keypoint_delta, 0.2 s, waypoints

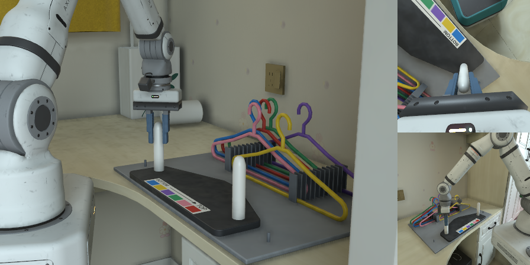R -99 307 1273, 0 100 0, -99 0 16, 24. Base. Camera 413, 0 22 97, 100 0 0

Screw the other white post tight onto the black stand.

R500500500514501498484500502 B500500500
